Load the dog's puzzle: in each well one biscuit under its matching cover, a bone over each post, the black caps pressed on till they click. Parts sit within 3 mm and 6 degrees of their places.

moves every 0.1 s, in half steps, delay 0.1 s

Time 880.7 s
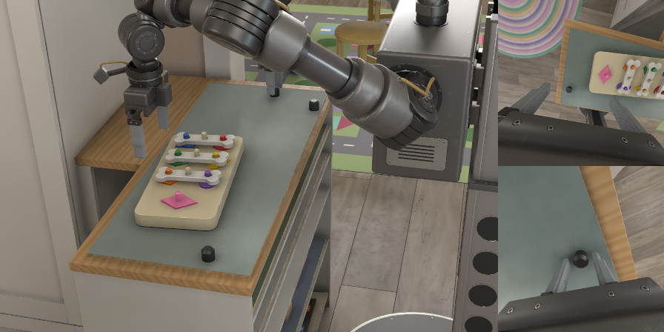C530 R513747777500600500546500589042e566653795 L445690606500600500531500595110e491613564

hold
hold
hold
hold
R500500500500500500475
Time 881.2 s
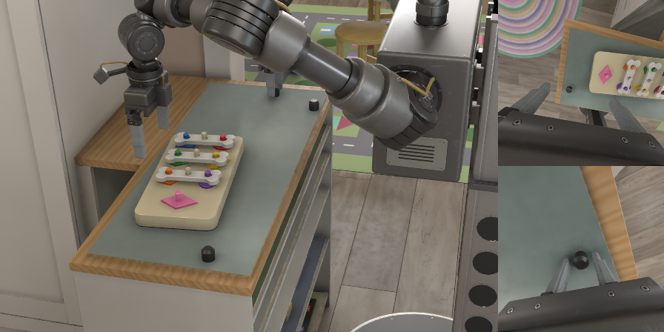C530 R513747777500600500547500589042e566653795 L445690606500600500531500595110e491613564

hold
hold
hold
hold
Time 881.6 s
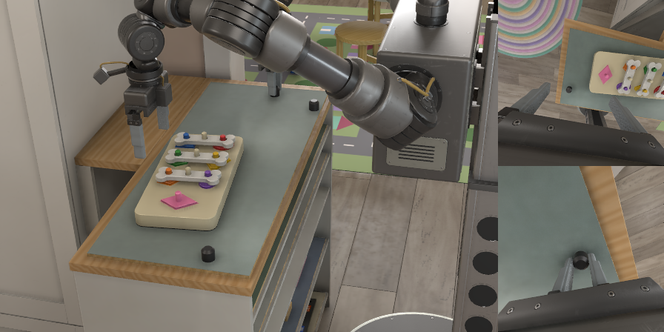C530 R513747778500600500547500589027e566653795 L445690606500600500531500595110e491613564

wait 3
R500478500
R497456495
R478442464e482458482
R457442426
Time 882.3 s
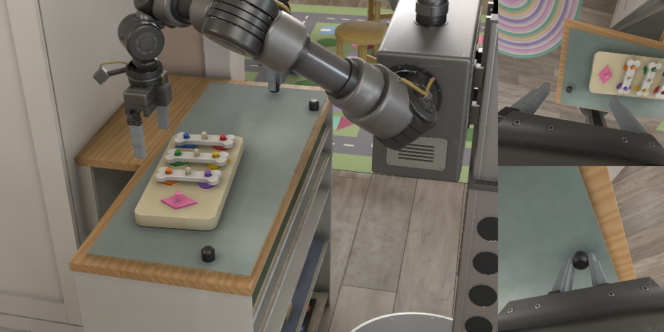C530 R513743777500600500547500588027e567652795 L445690606500600500531500595110e491613564

R441450400
R437458393
R439466391
R439470391498498500500
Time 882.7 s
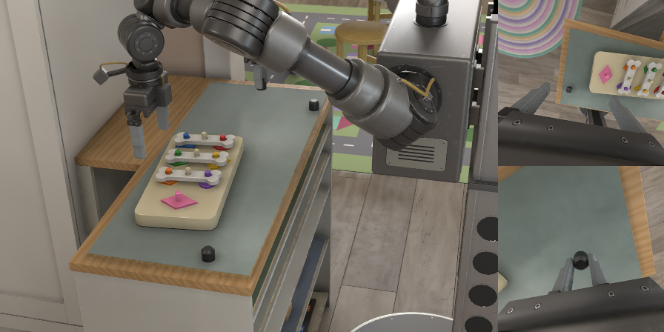C530 R502733759500600501547499589027e555644787 L445691606500600500531500595110e491613564

R439472391e422476427
R437476391
R435478389
R434482388e429474403
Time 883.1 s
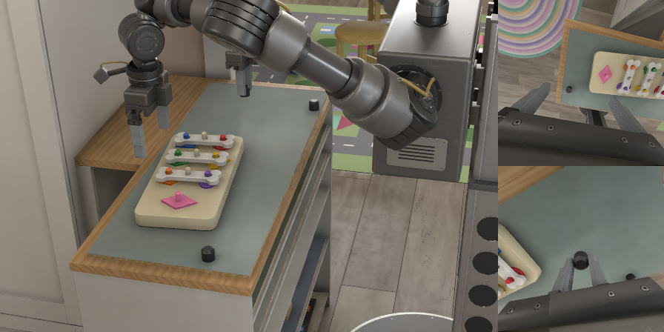C530 R490728738500600500546500589027e540640773 L445690606500600500531500595110e491613564

R437484389e436470395
R437486391
R437492391
R437500391
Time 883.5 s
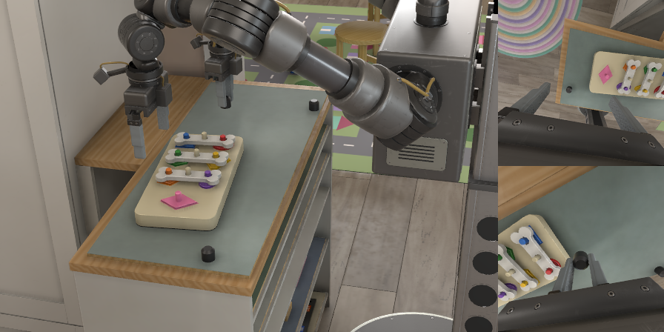C530 R478725716500600500546500589027e527636754 L445690606500600500531500595110e491613564

R440512396
R447522409
R467516444
R487508476
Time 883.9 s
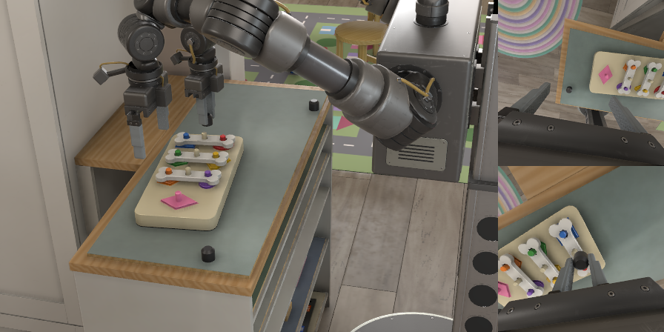C530 R467728697500600500546500589027e517640733 L445690606500600500531500595110e491613564

hold
hold
hold
hold
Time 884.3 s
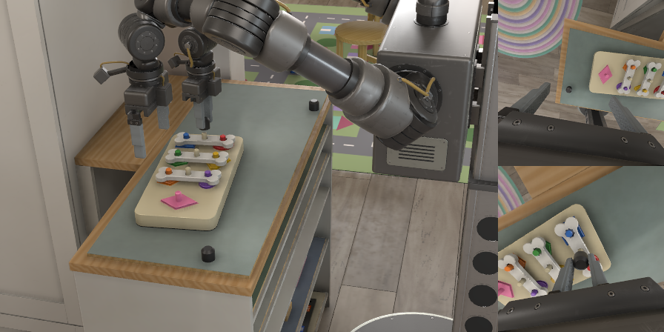C530 R467728696500600500546500589027e516641730 L445690607500600500531500595110e491613564

R500510500
R498520502
R498526502
R498526500
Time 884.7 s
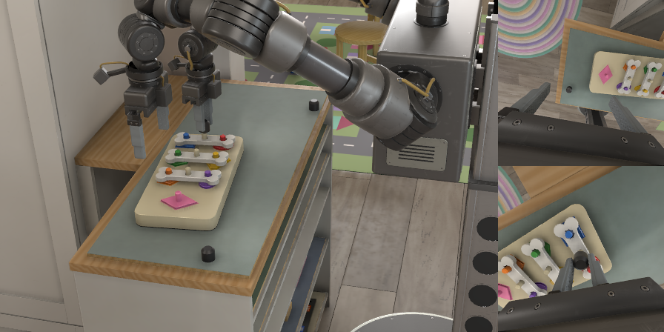C530 R466731696500600500546500589027e515642730 L445690606500600500531500595110e491613564

R500522500
R502522500
R502522500
R502524500
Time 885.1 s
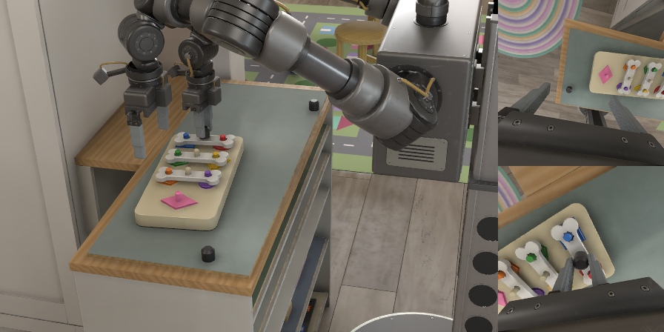C530 R466735696500600500546500589027e514645730 L445690606500600500531500595110e491613564

R500524500
hold
hold
R500514502
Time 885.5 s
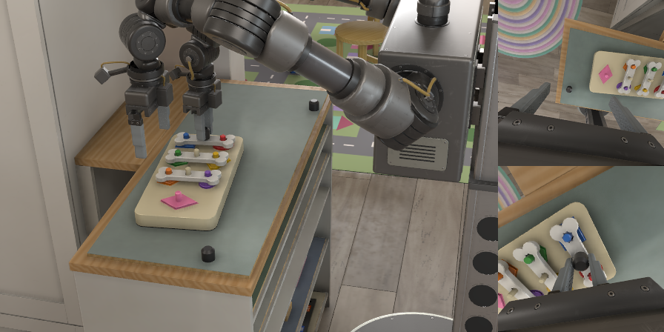C530 R466736696499600500546500589027e514646730 L446690606500600500531500595110e491613564

hold
R500508502
R500500502
R500498502
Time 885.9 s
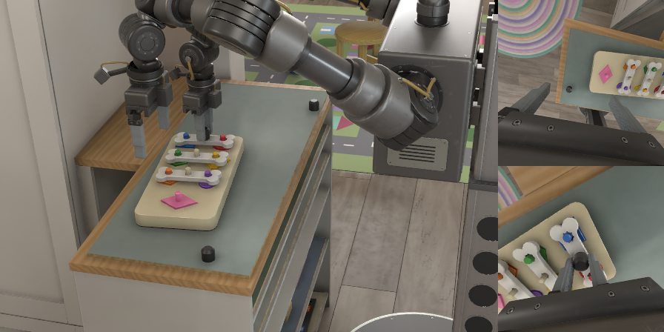C530 R466736696500600500546500589027e514646730 L446690606500600500531500595110e491613564

R500496502
hold
hold
R500500500
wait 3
R500500500500500500515
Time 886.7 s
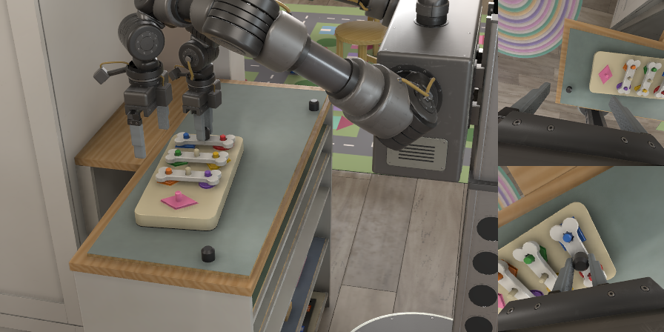C530 R466736696500600500546500589027e514646730 L445690606500600500531500595110e491613564

hold
hold
hold
hold
hold
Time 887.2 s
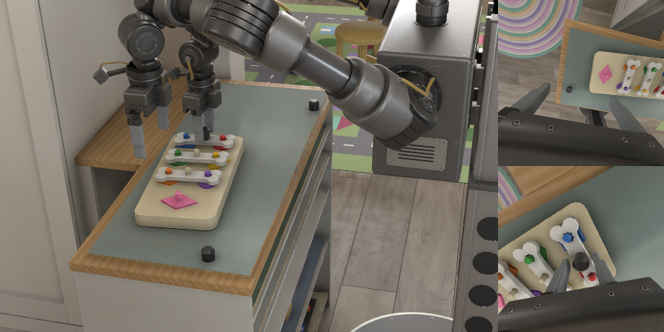C530 R466736696500600500546500589042e514646730 L445690606500600500531500595110e491613564

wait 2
R502470502
R508444507
R535438529
R572458556
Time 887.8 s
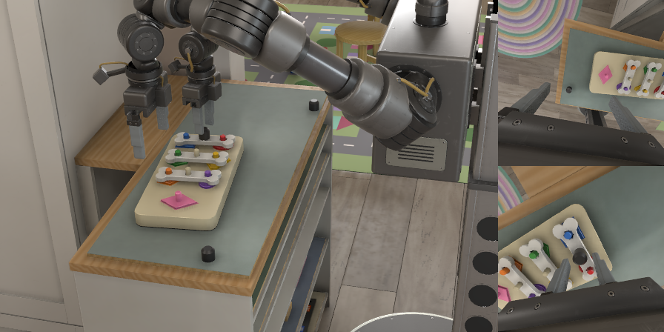C530 R467730697500600500546500589042e515643731 L445691606500600500531500595110e491613564

R597478577
R602490582
R604502581e563490607
R602508580e565494600
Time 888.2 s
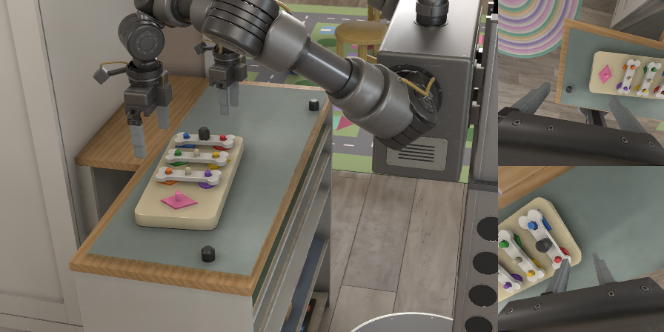C530 R484725711499600500546501589042e524637750 L445690607500600500531500595110e491613564

R601512578e568502596
R604516580e574506592
R604520580
R602522580
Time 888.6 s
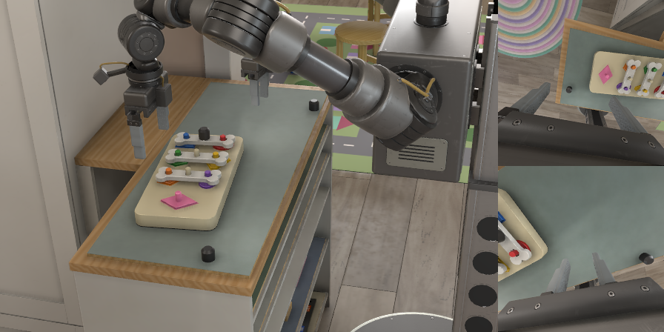C530 R504728726499600500546500589042e537637769 L445691606500600500531500595110e491613564

R599524578
R599526576
R599530576
R596534575e600530564
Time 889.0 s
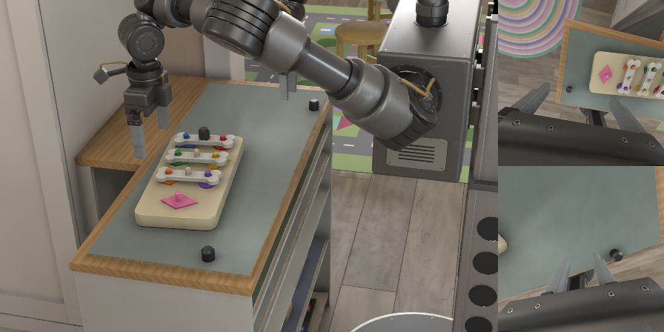C530 R523733741499600500546501589042e554641785 L445690606500600500531500595110e491613564

R586538565e589534552
R567534551
R539522528
R515510511
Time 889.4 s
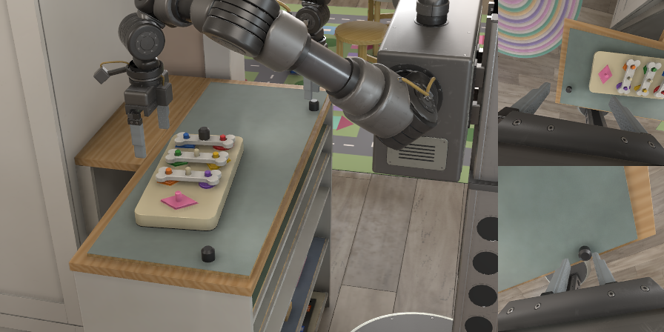C530 R538739753499600499546501589042e572648797 L446690606500600500531500595110e491613564

hold
hold
hold
R500518500
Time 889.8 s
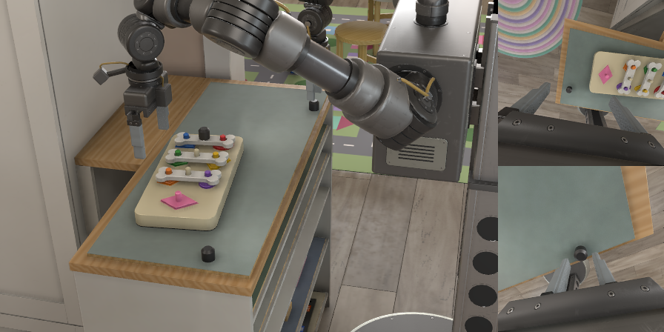C530 R539740753500600500546500589042e574649798 L445690606500600500531500595110e491613564

R498538500
R498542500502502498500
R498530500
R500514500500500500500
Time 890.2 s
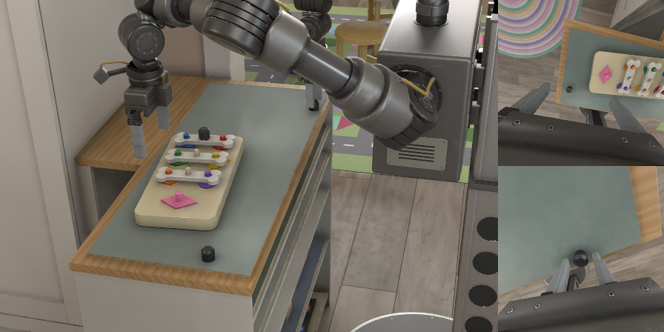C530 R539746753501600500546499589042e572653798 L445690606500600500531500595110e491613564

R502506500
hold
hold
hold
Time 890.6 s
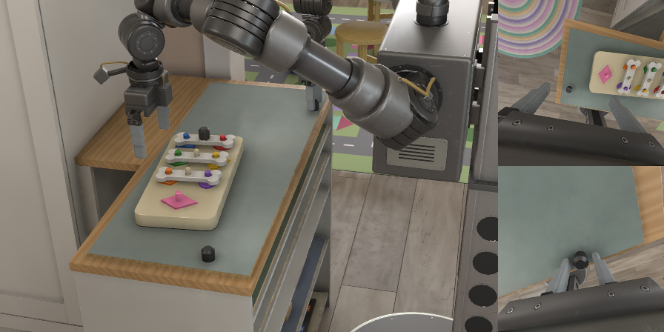C530 R539747753500600500546500589042e571654798 L445690606500600500531500595110e491613564

R500500498500500500475
hold
hold
hold
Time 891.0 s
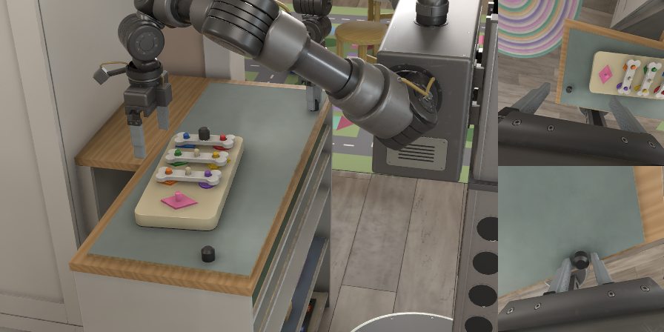C530 R539747753500600500546500589030e571654798 L445690606500600500531500595110e491613564

hold
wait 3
R500478500
R495456495
R471442472
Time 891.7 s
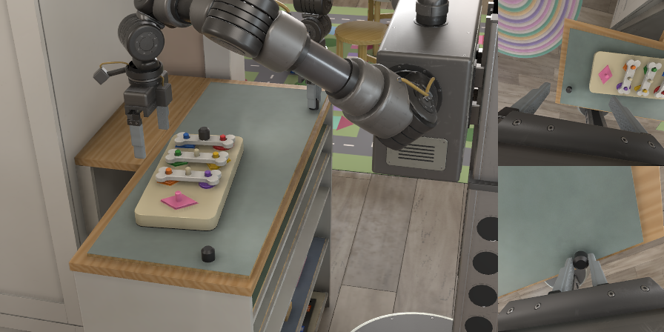C530 R539745753500600500546500589027e571654798 L445690606500600500531500595110e491613564

R445444445e431446456
R424452425e405444439
R416460416
R416470414
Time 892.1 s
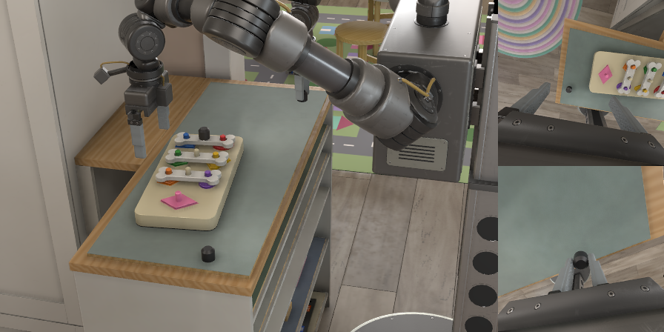C530 R528735743500600500546499589027e561644791 L445690606500600500531500595110e491613564

R418474416
R418478416
R416480416e420482415
R414484415e425484412
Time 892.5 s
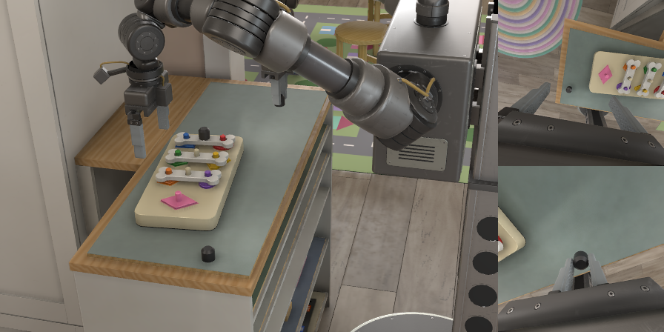C530 R512730726501600500546500589027e543639776 L445690606500600500531500595110e491613564

R416486414e431486409
R415488412
R416488414
R416490414
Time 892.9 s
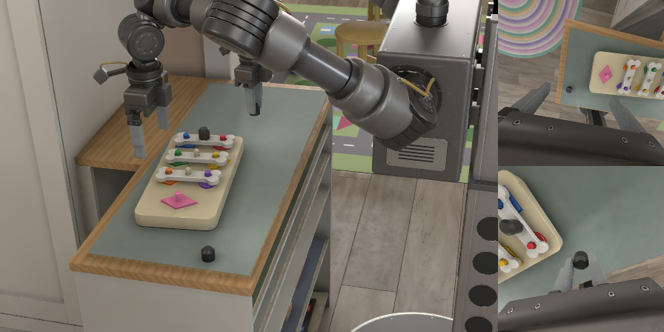C530 R496727709501600500546499589027e530636759 L445690606500600500531500595110e491613564

R416494414
R414496415
R414498415
R416502414
